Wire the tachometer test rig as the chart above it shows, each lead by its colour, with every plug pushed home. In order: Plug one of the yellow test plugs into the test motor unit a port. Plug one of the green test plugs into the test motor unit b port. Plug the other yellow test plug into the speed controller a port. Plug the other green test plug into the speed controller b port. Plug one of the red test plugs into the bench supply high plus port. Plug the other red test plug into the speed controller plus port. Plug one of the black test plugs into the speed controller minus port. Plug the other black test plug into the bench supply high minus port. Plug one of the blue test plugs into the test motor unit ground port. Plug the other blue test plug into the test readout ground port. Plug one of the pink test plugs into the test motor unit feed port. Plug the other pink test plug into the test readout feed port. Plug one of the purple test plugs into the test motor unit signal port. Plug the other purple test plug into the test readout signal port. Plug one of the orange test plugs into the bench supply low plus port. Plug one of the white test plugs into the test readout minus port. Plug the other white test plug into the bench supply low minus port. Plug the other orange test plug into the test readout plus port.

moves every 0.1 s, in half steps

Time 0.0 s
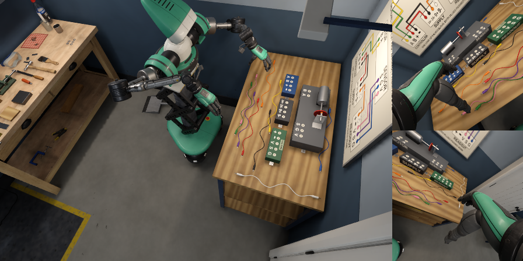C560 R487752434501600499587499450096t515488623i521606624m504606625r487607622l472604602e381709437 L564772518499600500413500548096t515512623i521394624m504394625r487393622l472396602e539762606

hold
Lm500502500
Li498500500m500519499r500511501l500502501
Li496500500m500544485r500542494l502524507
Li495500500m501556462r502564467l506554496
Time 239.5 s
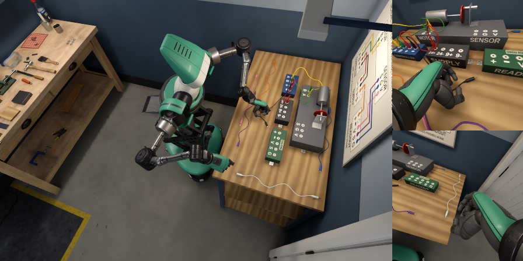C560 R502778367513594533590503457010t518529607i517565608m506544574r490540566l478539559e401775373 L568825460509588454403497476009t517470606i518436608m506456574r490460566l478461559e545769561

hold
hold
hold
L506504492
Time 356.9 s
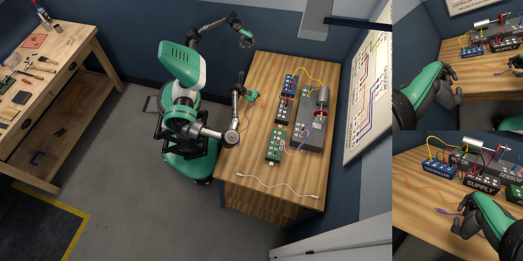C560 R556823502512590542595503468009t518530606i518564608m506544574r490541566l479539559e512792405 L551777567496594466400497504009t517470607i518436608m506457575r490460566l478461560e461777609

R497520510507506498500e498510503
hold
hold
R500500500
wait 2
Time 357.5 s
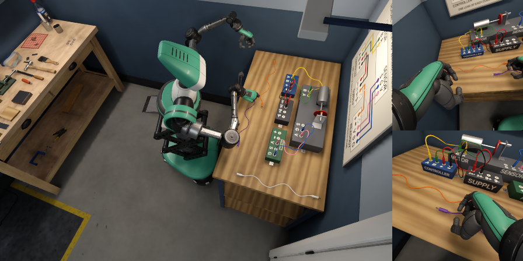C560 R556825503513589544594503466009t518530606i518564608m506544574r490541566l479539559e512794406 L551778567496594466400497504009t517470607i518436608m506457575r490460566l478461560e461777609

hold
R505506506
R512514514
R520524520503500500500
R522528524503502500500
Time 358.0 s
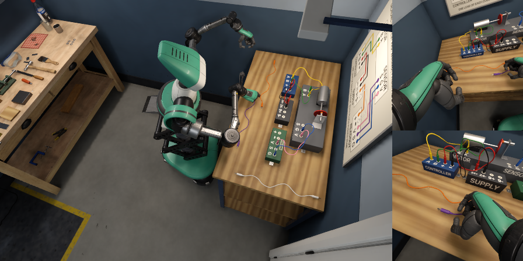C560 R558827505513589544594503466009t518530606i518564608m506544574r490541566l479539559e512795408 L551777567496594466400497504009t517470607i518436608m506457575r490460566l478461560e461777609

R521530523
R516528519
R510528510
R504524505
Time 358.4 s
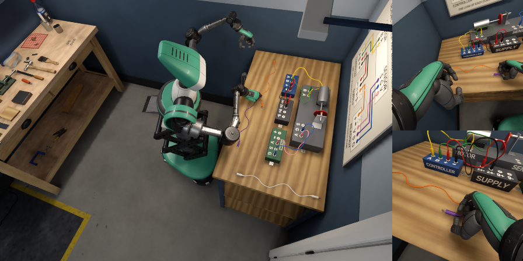C560 R562834509514588545594503466009t518530606i518564608m506544574r490541566l479539559e512798413 L551778567496594466400497504009t517470607i518436608m506457575r490460566l478461560e461777609

R502518501
R500512500e501500498
R500506500
hold
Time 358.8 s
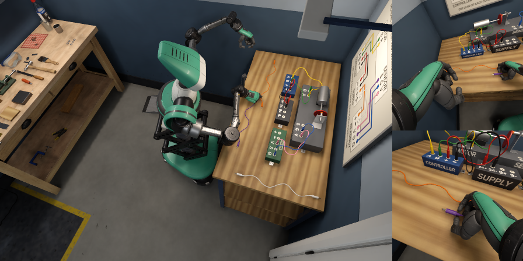C560 R562836509514588545594502466008t518530606i518563607m506544574r490541566l479539559e512798413 L551778567496594466400497504009t517470607i518436608m506457575r490460566l478461560e461777609

Ri499501501
hold
hold
hold
